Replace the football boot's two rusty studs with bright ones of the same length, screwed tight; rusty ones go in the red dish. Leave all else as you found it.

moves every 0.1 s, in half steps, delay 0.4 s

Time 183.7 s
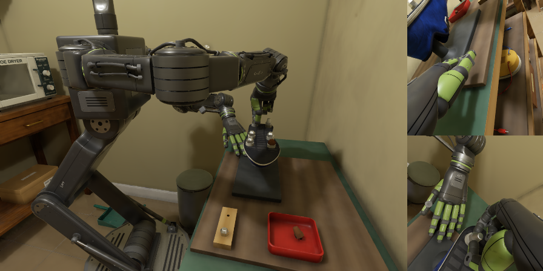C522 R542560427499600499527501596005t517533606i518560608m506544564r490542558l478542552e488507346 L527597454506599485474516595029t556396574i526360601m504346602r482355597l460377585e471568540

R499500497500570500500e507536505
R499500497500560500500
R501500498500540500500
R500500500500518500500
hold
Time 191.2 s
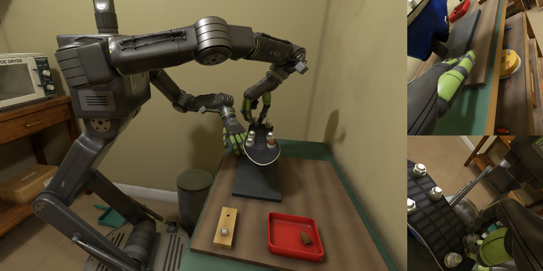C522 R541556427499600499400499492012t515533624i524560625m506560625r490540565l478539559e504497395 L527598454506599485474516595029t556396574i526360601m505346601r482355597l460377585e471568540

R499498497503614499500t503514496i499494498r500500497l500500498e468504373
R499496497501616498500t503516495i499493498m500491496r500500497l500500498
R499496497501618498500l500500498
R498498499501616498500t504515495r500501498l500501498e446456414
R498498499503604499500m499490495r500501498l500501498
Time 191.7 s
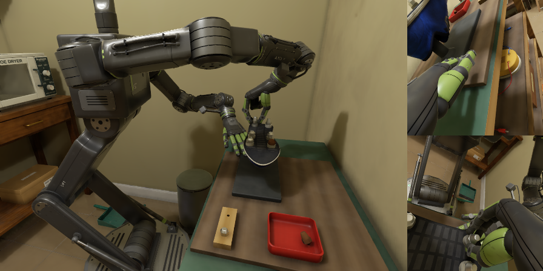C522 R541556426499600498419500559011t514534624i524559625m506560625r490540561l479540555e502498377 L527598454506599485474516595029t556396574i526359601m505346602r482355597l460377585e471568540

R499498502501594498500e460424477 Lm500525521
R497498501501578498500
R497496501501554498500m499491496r499501499l500501499
R499498502500538500500
R499498502500532500500e491436541
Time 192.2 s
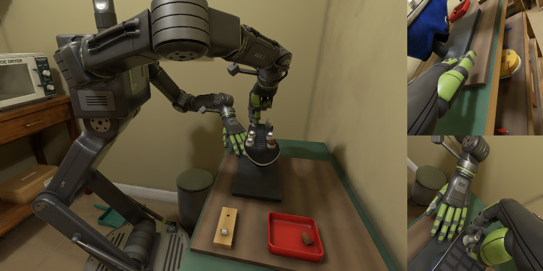C522 R541556426499600499521501598010t514535624i524559625m507560625r490541557l478541552e488486351 L527598454506599485474516595029t556396574i526359601m504346602r482355597l460377585e471568540

R499498502500532500500t505515495r500502499
R500498500498532499500t505513496i498494498m499492496e489436558
R500498500497532501500t505515495m499491496e491454548
R497498501499534502500e495472532
R498498499500536500500t504516495i499492497e496482522
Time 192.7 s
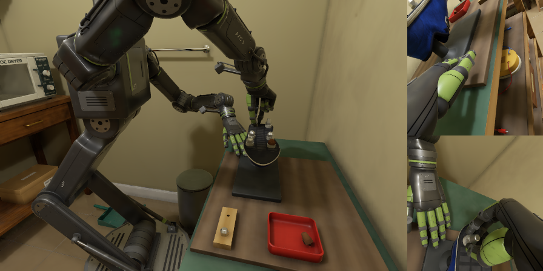C522 R541556427500600500562500579011t514534624i524559625m506560625r490542556l478542551e484468360 L527597454506599485474516595028t556396574i526359601m504347602r482355597l460377585e471568540

R498498499500538500500e499490515
R497498501500538500500e504506500 Lm500525520
R499500502500538500500e509520486
R500498500502538501500e512524485
R500498500502546501500 Lm500525520
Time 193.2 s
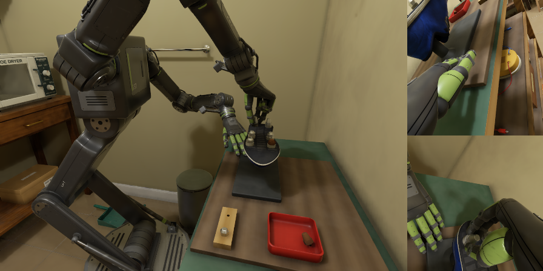C522 R541556426500600499583501556010t515534624i524559625m505559625r490543556l478542551e483460368 L527597454506599485474516595029t556396574i526359601m505346602r482355597l460377585e471568540

R500500500499574502500t504513496i498494498m500493497
R499500502499604502500t504511496i498495498m500494497e531506567
R501500503500616500500t503512496i498494498e546536562
R501500503500616500500t503514495i499493497m500494497e556572544
R500500500499618502500t504516495i499492498m500493497e556586544
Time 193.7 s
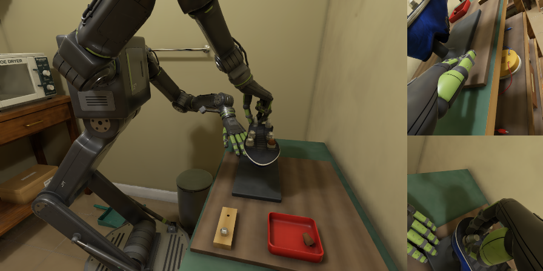C522 R541556426500600500598500517010t515534624i524559625m505559625r490543556l478542551e486464369 L527597454506599485474516595028t556396574i526359601m504347602r482355597l460377585e471568540

R501500498499618502500m500492497
R500500500499618502500
R500500500499618502500i499493497e518534573
R501500498502616501500
R501500498502610501500
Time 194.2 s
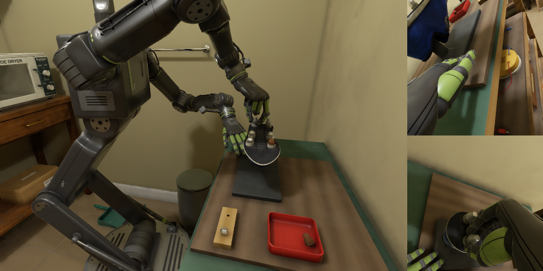C522 R541556427500600500562500422010t515534624i523559625m506559625r490543556l478542551e499479384 L527597454506599485474516595028t556396574i526359600m504347602r482355597l460377585e471568540

R499500497502584501500t503514495e514548524
R499500497502554501500
R499500497502526501500t503513496i498493498m500493497e506522502
R498498499500508500500t503511497i499495499
Rm500494497 Lm500524519
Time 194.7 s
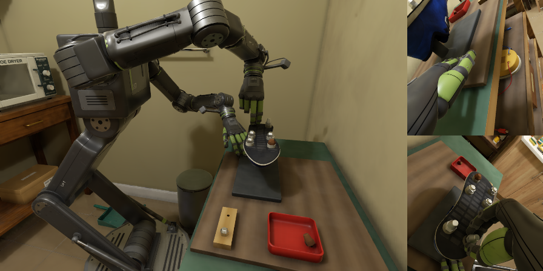C522 R541556427499600499463499407010t515534624i524559625m506560626r490543556l478542551e503490398 L527597454506599485474516595029t556396574i526359600m504347602r482355597l460377585e471568539

Ri499495498
Rt502508498i499496499m500496498
R501498498500498500500t500502500i500499500m500499500
R501498498500492500500t500499500i500501500m500501500
R499496497501474498500t500497500i500503500m500504500e495474496 Lm500525520
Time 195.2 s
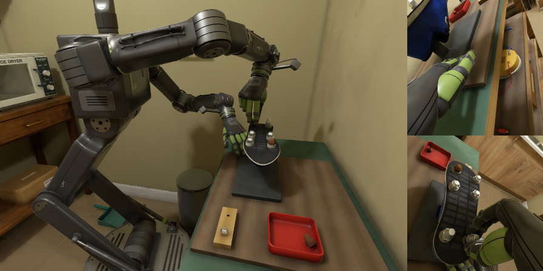C522 R541556427499600499448499415011t515534624i524559625m506560626r490543556l478542551e503493398 L527598454506599485474516595029t556396574i526359600m504347602r482355597l460377585e471568540

R499492497502450501500t500494500i500506500m500507500
R499490497502420501500t500494500i500506500m500508500r500499502l500499501e487454476
R498490499500396500500t500496500m500504500r500498506l501498505e483450460
R497492497500386500500r500498504l500498504e484462439 Lm500525521
R499496497500384500500m500499500r500499507l501498506
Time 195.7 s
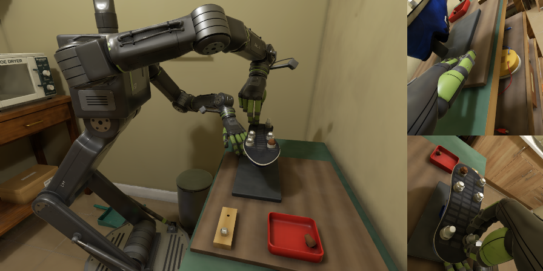C522 R541555427499600499466499406018t515531624i524563626m506564626r490543556l478542551e503488397 L527598454506599485474516595029t556396574i526359600m504347601r482355597l460377585e471568539

R499498497500384500500r500499505
R496498499500386500500i500499500l501500504e473482411
R496498499500386500500r500500502l500500502
R496498499502386501500e464504400
R497500497502390501500r500500501
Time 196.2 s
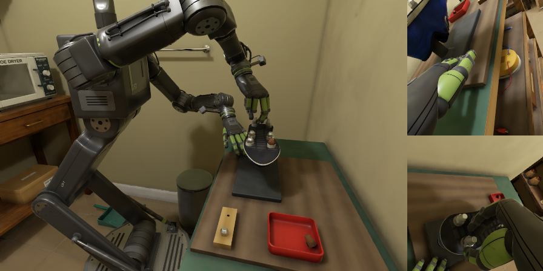C522 R542554427500600499565500424026t515527624i524567626m506567626r490541564l479539557e498479380 L527598454506599485474516595029t556396574i526359600m504346601r482355597l460377585e471568539

R500500496500396500500
R501500498500410500500m500501500e470520438 Li500500499
R501500498502426501500
R501498498502432501500
R503498499500434500500 Li501496495
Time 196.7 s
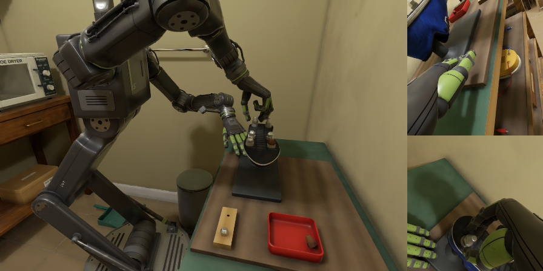C522 R541554427500600499598501520025t515527624i524566626m506567626r490540566l478539559e488481355 L527597454506599485474516595029t556396574i526359600m504346602r482355597l460377585e471568540

R503498499500436500500
R501500498500436500500e507568481
R501500498500434500500e513584488
R501502496500426500500 Li500497496m501526521
R501500498500418500500
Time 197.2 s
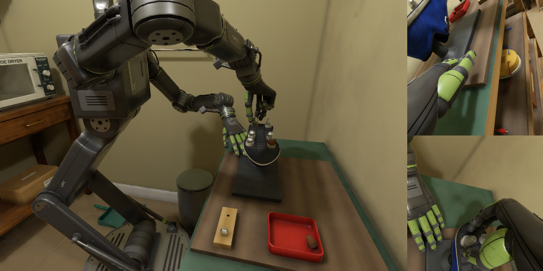C522 R541554427499600499566501575025t515527624i524566626m506567626r490540566l478539559e485487347 L527597454506599485474516595028t556396574i527360601m504346602r482355597l460377585e471568540

R499500502500412500500
R499500502501400498500e544528565
R500500500501388498500
R500498500500384500500e553506611
R499500502498382499500
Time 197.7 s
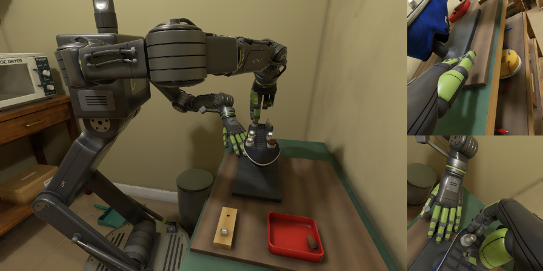C522 R541554426499600499508501600025t515527624i524566626m506567626r490540566l478539559e489502348 L527597454506599485474516595028t556396574i526360601m505347602r482355597l460377585e471568540

R500502500499382497500
R500506500498388499500e522488619 Lm500525520
R498506499498404499500e513462598 Lm499526520
R501504498496420499500e500446581
R501504496496440499500e494458557
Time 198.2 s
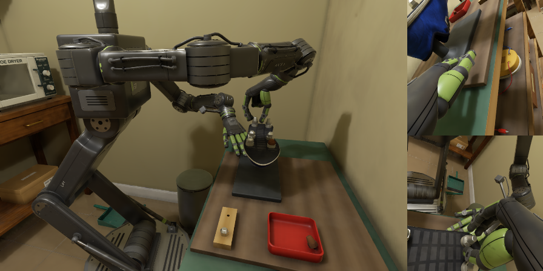C522 R541555426499600501411499546025t515527624i524566626m506567626r490540566l478539559e504507379 L527598454506599484474516595028t556396574i526360601m505347602r482355597l460377585e471568540

R501500496498470499500
R500500496
hold
R499498497501500498500 Lm500526521
hold
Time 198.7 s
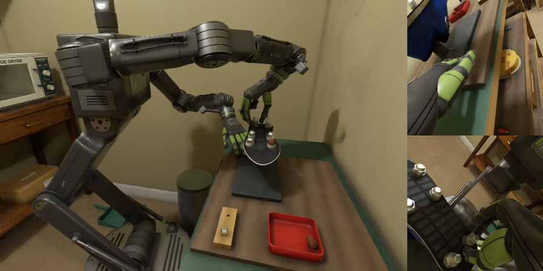C522 R541556427499600499401499484025t515527624i524566626m506567626r490540566l478539559e505498397 L527597454506599485474516595028t556396574i526360601m504347602r482355597l460377585e471567539

hold
R500500500t500505500i500494500m500494500 Lm501525521
R500500500500502500500
Rt500505500i500493500m500494500
R499500497500504500500t500504500m500496500
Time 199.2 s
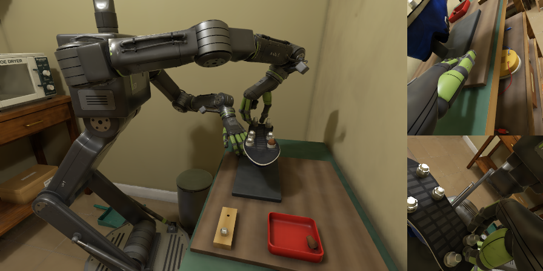C522 R541556426499600500401499484025t515527624i524566626m506567626r490540566l478539559e504498396 L527598454506599485474516595028t556396574i526360601m504347602r482355597l460377585e471568539

R499500497500514500500t500501500m500499499
R499498497500526500500t500504498i499496498m500497498r500500499l501500499
R499498497500548500500t501510496i499494497m500495497r500500497l501501498 Lm500526521
R499500497501570498500t502516495i498492497m499492497l501500497e497494444
R500498496501592498500r500500497l501500497
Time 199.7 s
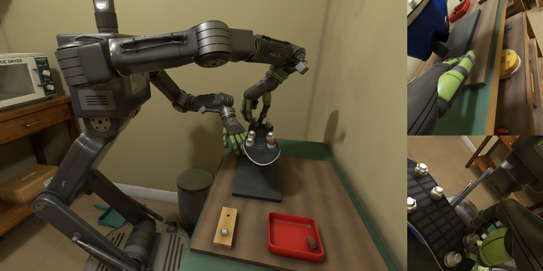C522 R541556427499600499401499489013t515532624i524560626m506561626r490540566l478539559e505498396 L527598454506599485474516595029t556396574i526359601m504346602r482355597l460377585e471567540

R500498496500608500500t503514496i498492498r500500497l501500498e481502389
R499498497502616501500r500500497l501500498
R499498497501618498500i499492497r500500497l500500498
R499498497501616498500i499491497r500500497l500500498
R498498499501614498500
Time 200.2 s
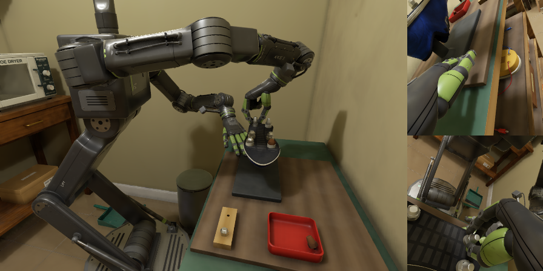C522 R541556426499600499418500557010t513535623i524559625m506560625r490540562l479539556e503498377 L527597454506599485474516595029t556396574i526359601m504346602r482355597l460377585e471568540

R498498499501606498500t505513495m500492496r500501497l500501498e450446439
R498498499501596498500
R498496499501580498500e467418496 Lm500526520
R498496499501556498500
R500498500501538498500r499501499l500501499
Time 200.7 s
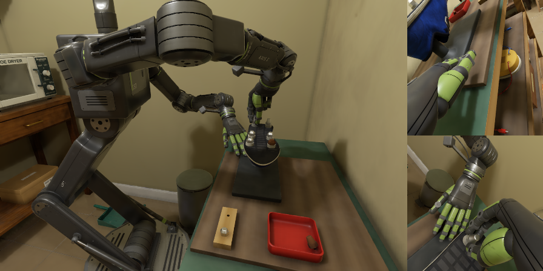C522 R541556426499600499511502599009t513535623i525559625m506560625r490540558l479540553e490491352 L527597454506599485474516595028t556396574i526359601m504347602r482355597l460377585e471568540

R500498500500532500500e490436539 Lm500525520
R497496501498532499500
R497496501498532499500t504509498i498494498m500496498r500502499l500501499e489432560
R498498499498532499500e490452550
R498498499500534500500e494470534 Lm500524520
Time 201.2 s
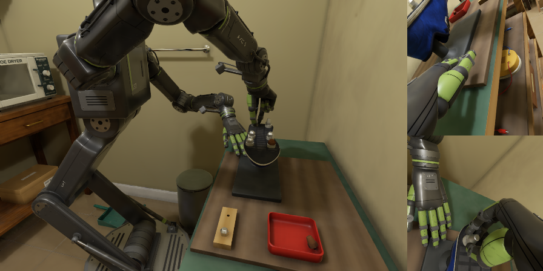C522 R541557426499600500559500581010t514534623i525559625m506559625r490541556l478541551e485472356 L527597454506599484474516595028t556396574i526359601m504347602r482355597l460377585e471568540

R498498499499536502500e496482522
R498498499499538502500t504510497e500492513
R497498501500538500500t504509497e504506500
R498498499500538500500t504511497i498492497m500495498e509518488
R498498499501538498500t504512496m500494498e511522487
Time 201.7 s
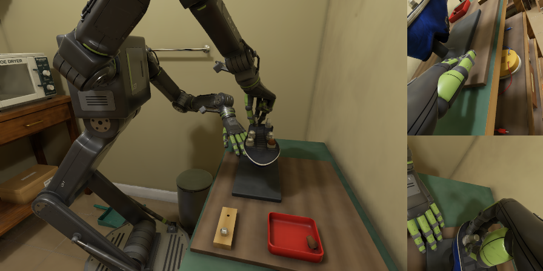C522 R541556426499600499581501558010t515534624i524559626m506559625r490543556l478542550e483461367 L527598454506599485474516595029t556396574i526359600m504346601r482355597l460377585e471568540

R498498499500546500500t504514495i498491496m500493497
R500498500500574500500i498491497 Lm500525521
R499500502500602500500e530508564
R499500502500616500500e544536559
R502498501502618501500e556572544 Lm500526521
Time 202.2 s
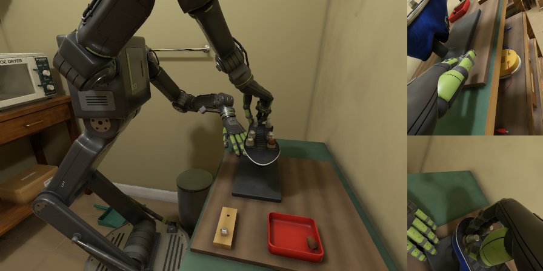C522 R541556427500600499597500524011t515534624i524559625m506560625r490543556l478542550e485464367 L527598454506599485474516595029t556396574i526359600m504346602r482355597l460377585e471568540

R503498499502616501500e555586542
R501500498501618503500
R500500500499618502500
R500500500499618502500e518532573
R501500498500616500500 Lm501525520
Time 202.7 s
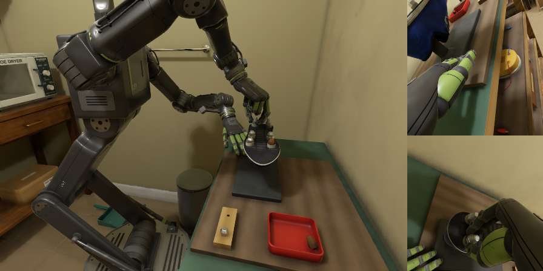C522 R541556427501600500570499429010t514533624i523558625m506559625r490543556l478542550e497476380 L527597454506599485474516595029t556396574i527359600m504346602r482355597l460377585e471568540

R500498500500608500500t505512497i499493498m499494498
R501498498502584501500t505514496i499492497e511548521
R501498498503554499500t505514495m500494497
R499500497501526498500t504514495m500493497
Re503512497
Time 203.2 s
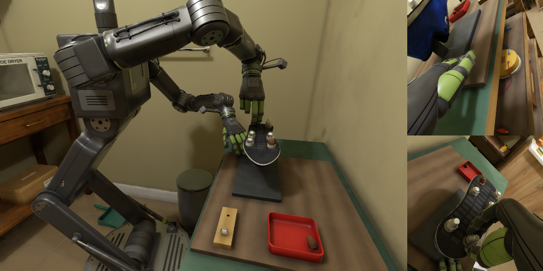C522 R541556427499600498470498405010t514534623i523559626m506559625r490543556l478542550e502488397 L527597454506599485474516595029t556396574i527359600m505347602r482355597l460377585e471568539

hold
hold
R501498498502498501500t503510497i499494498m500495498 Lm500525519
R501498498502492501500t501503499i500498499m500499499
R500496500500474500500t500499500i500501500m500501500e493474502
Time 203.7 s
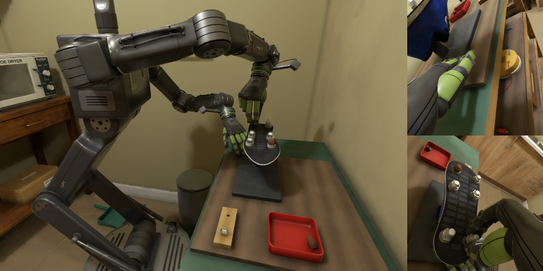C522 R541556427500600499447499415010t515534624i524559625m506560625r490543556l478542550e503493398 L527597454506599485474516595029t556396574i527359600m505347602r482355597l460377585e471568540

R501492498500452500500t500496500i500503500m500504500 Lm500525520
R499488497500422500500t500494500i500506500m500506500e487450478 Lm500526521
R499488497501398498500t500494501i499507500m500506500r500499502l500499501
R497492497500388500500t500497501i500505500r500498506l501498505 Li500500499
R496496499500386500500i500502500r500498505l501497505
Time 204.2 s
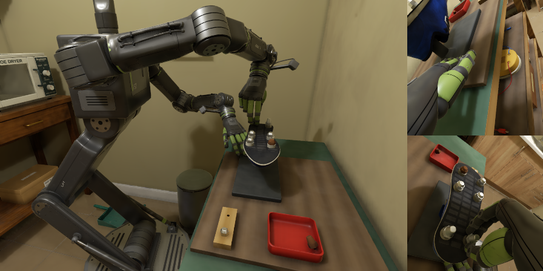C522 R541556427499600499465499406014t515532624i524561626m506562625r490543556l478542550e503489397 L527598454506599485474516595029t556396574i527359600m504347602r482355597l460377585e471568539

R496498499500384500500r500498507l501498506
R498498499500384500500 Li500496495
R496498499499386502500t500499500m500499500r500499504l500500503 Lm500527522
R497498497501386503500r500500502e464504400
R499500497502390501500l500500502 Lm500526522
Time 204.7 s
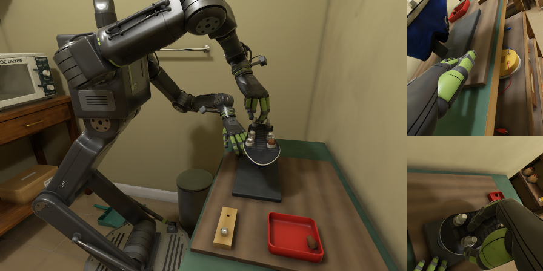C522 R541554427500600499564499423025t515527625i524567626m506567625r490541561l479539556e498478381 L527598454506599485474516595028t556396574i526361603m504347601r482355597l460377585e471568539

R499500497502394501500e462518413 Lm500525521
R501500498500408500500m501502501
R503498499501424498500
R501500498502432501500m500501500 Lm501525520
R501500498502434501500
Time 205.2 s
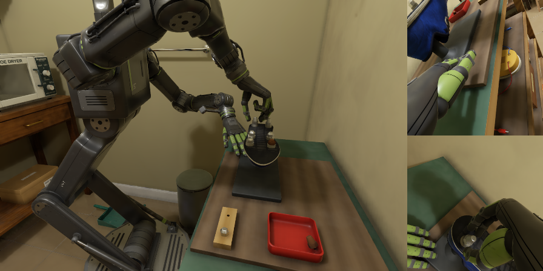C522 R541554427499600499600501508025t514527625i524567626m506565625r490540565l478539559e491479360 L527597454506599485474516595028t556396574i526360601m504347602r482355597l460377585e471568539

R503498499501436498500
R503498499500436500500e508566484
R501500498500434500500e511580487
R499502497500428500500
R499500497498420499500
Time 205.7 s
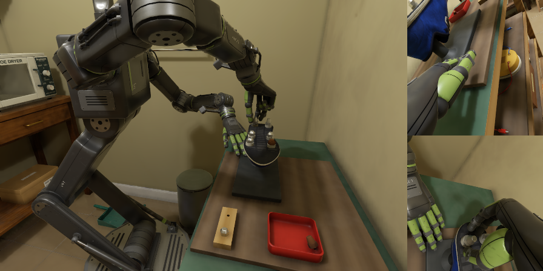C522 R541554426500600500567501575026t514526625i524567626m506567625r490540566l478539560e485487347 L527597454506599484474516595028t556396574i526360601m504347602r482355597l460377585e471568540

R500498500500412500500
R501500503500400500500
R499500502500390500500e552516590 Lm500524519
R500500500500384500500
R500500500499382497500
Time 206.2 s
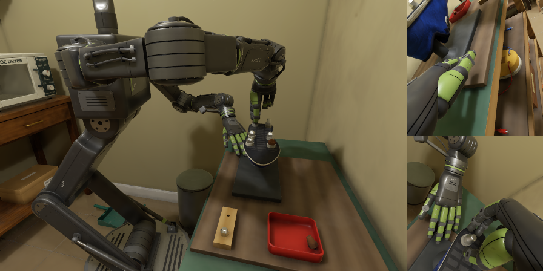C522 R541554426499600499501501600026t514526625i524567626m506567625r490540566l478539560e491504350 L527597454506599484474517595028t556396574i526360601m504347602r482355597l460377585e471568540

R499504502498384499500e535494626
R500504500498386499500 Lm500524519
R500504500498400499500e510468602
R498506499496418499500e502446582
R501502496497438497500e496454556
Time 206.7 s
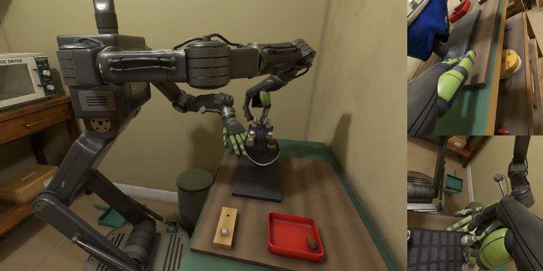C522 R541555426499600501413499549026t514526625i524567626m506567625r490540566l478539560e503507378 L527597454506599484474517595028t556396574i526360601m504347602r482355597l460377585e471568540

R501502496498468499500 Lm500524520
R500500496500490500500
hold
hold
Rt501506500i500494500m500495500
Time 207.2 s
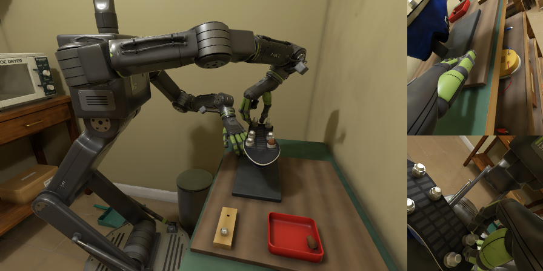C522 R541556427499600500401499484026t514526625i524567626m506567625r490540566l478539560e505499397 L527598454506599485474516595029t556396574i526359601m504346601r482355597l460377585e471568539

R498500499498502499500
R499500497500504500500i500494500m500495500
R499498497500506500500t500505500i500495500m500495500 Lm500525521
R499498497500512500500t500504499i499497499m500498499
R498498499500524500500t501510497i499495498m500496498r500500498l501501498
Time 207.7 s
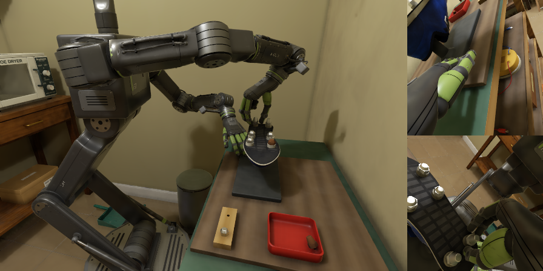C522 R541556427499600499401499484018t515530625i524563626m506564625r490540566l478539560e505498396 L527598454506599485474516595029t556396574i526359601m504346601r482355597l460377585e471568540

R499500497501548498500t501514495i499493497m500494497r500500497e501496468
R499498497501572498500l501500497
R499498497500592500500t502514496m500494498r500500497l501500497 Lm500526521
R497498497502608501500t503514495i498493497m499493497r500500497
R497498497501616498500t503515495i498492498m499492497l500500498e467504369
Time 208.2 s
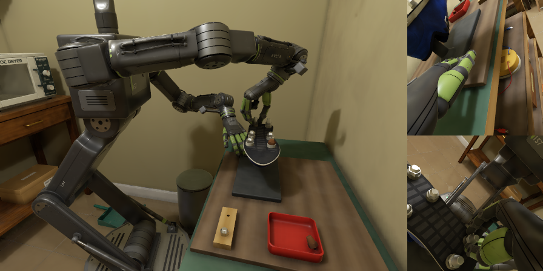C522 R541556427499600499400499506011t515534624i524560625m506560625r490540564l479540558e504498392 L527598454506599485474516595029t556396574i526359601m504346601r482355597l460377585e471568540

R499498497501616498500r500500497l500500498
R499496497501616498500t504515495l500500498e448478391
R498496499501614498500e446456414
R500498500503604499500i498492497r500501498l500501498
R500498500503592499500e461432473
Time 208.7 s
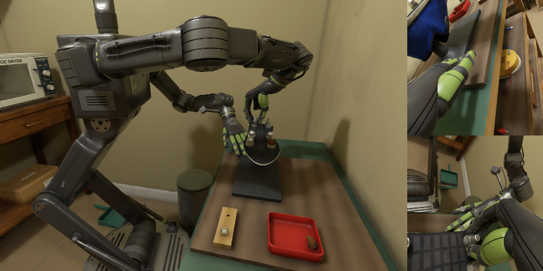C522 R541557426500600499450501587010t514535624i524559625m506561625r490540560l479539555e498498364 L527597454506599485474516595029t556396574i526359601m504347602r482355597l460377585e471568540

R500498500500580500500 Lm501525521
R500496500500558500500t503514495m500493497r499501499l500501499
R500498500500540500500
R500498500498534499500t503515494r499501499l500501499
R500498500498532499500t503514496i499493498r500501499
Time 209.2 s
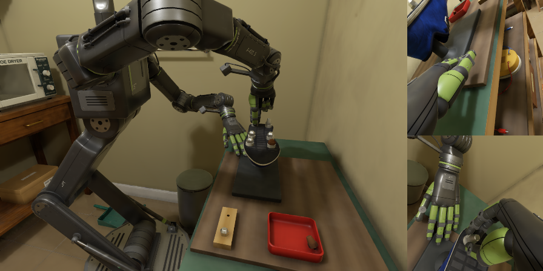C522 R541557426499600499540501592010t515535624i524559625m506560625r491541557l479540552e487482351 L527598454506599485474516595029t556396574i526359600m504347602r482355597l460377585e471568540

R501498498500532500500t503511497i499495498m500494497r500502499
R501498498500532500500e490444556
R498498499500534500500i498494498e494462540
R498498499500536500500t502512496i498493498e495480524
R498498499499538502500e499492515
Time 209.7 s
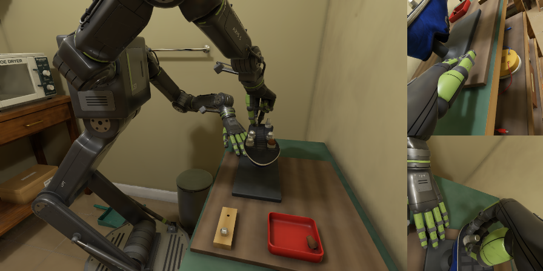C522 R541557426500600500568501573010t515534624i524559625m506560625r490542556l478542551e484466361 L527597454506599485474516595029t556396574i526359600m505346602r482355597l460377585e471568540

R498498499499538502500e504506500
R500498500500538500500t503512496m499493497e509518486
R500498500501538498500t503513496i499492497e512522485 Lm500526521
R501498498500544500500
R500498500500570500500
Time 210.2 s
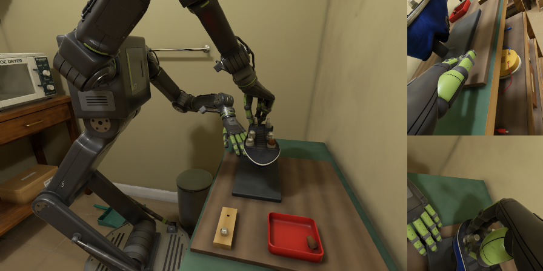C522 R541556427499600499588501547011t515535624i524560625m507561625r490543556l478542551e483461367 L527598454506599485474516595029t556396574i526359600m505346602r482355597l460377585e471568540

R500498500500600500500t502511497i498494498m500495498e528504563 Lm500526520
R502500501500614500500e542534560
R502500501500618500500t503513496i498493498m500494497e554570543
R501498498502618501500t503515495e557588542
R501500496501618503500
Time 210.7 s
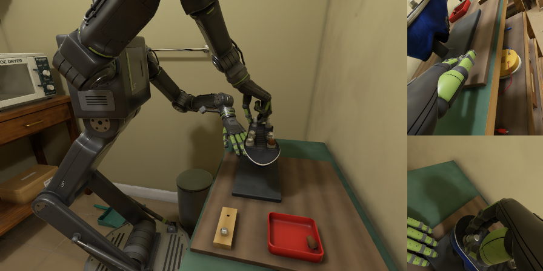C522 R541556427500600499599500489010t515534624i524559625m506560625r490543556l478542551e488464373 L527597454506599485474516595029t556396574i526359600m504347602r482355597l460377585e471568539

R499500497499616502500
R499500497499618502500t503514495e518532573 Lm500525520
R501500498500616500500t503514495
R499500497500610500500
R499498497500586500500t503515495i499493497m499493497 Lm500525520
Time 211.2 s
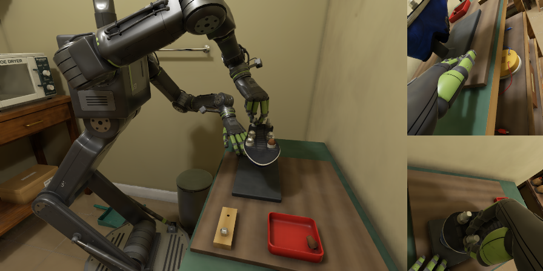C522 R541556427500600499535499406010t515534624i524559625m506560625r490543556l478542551e500481388 L527597454506599485474516595028t556396574i526359600m504347602r482355597l460377585e471568539

R499498497500556500500e509538510
R499500497500528500500 Li500500499
Rt502511497i498495498m500495498
hold
Li501496495
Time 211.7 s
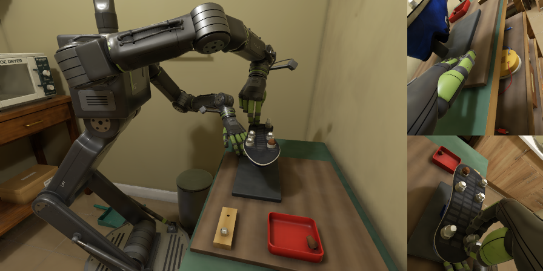C522 R541556427499600499451498413010t515534624i524559625m506560625r490543556l478542551e503492398 L527597454506599484474516595029t556396574i526359600m505347602r482355597l460377585e471568539

Rt502508498i499496499m500497499
R499498497503498499500t501503499i500498499m500499499 Lm500524521
R498498499503492499500t500499500i500501500m500501500
R498496499500474500500t500497500i500503500m500503500e495476502
R499492497500452500500t500495500i500505500m500506500 Lm500523520
R499488497500424500500t500494500i500506500m500507500r500498504l501498502e488454481
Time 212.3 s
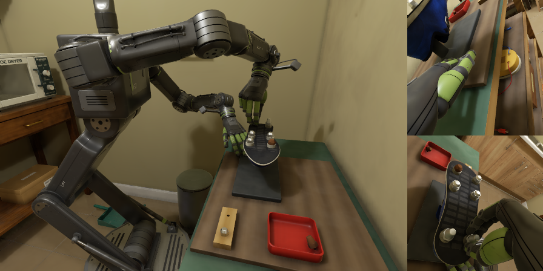C522 R541556427499600499448498415011t515534624i523559625m506560625r490543556l478542551e503493398 L527597454506599485474516595028t556396574i526360601m504347602r482355597l460377585e471568539

R499488497500398500500m500504500r500499503l501498505e484448462
R497492497500388500500i500502500r500498507l500499504e485460443
R499496497500386500500r500500504l500499503
R499498497500384500500r500500504
R498498499502384501500r500500502l500500502e474482409
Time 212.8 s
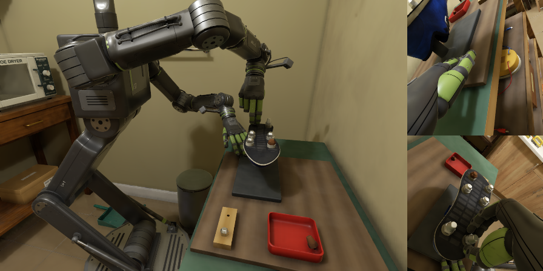C522 R541555427499600499492499400023t516528624i524566625m506566625r490542558l479541552e501483393 L527598454506599485474516595029t556396574i527360601m504346602r482355597l460377585e471568540

R496500499502386501500m501500501r500500502l500500502 Lm500523519
R497500497500386500500r500500502e464502400
R498500495500388500500l501500502 Lm500522518
R499498497500394500500r500499501e463518416 Lm500523519
R501498498502408501500m500502500r500499501
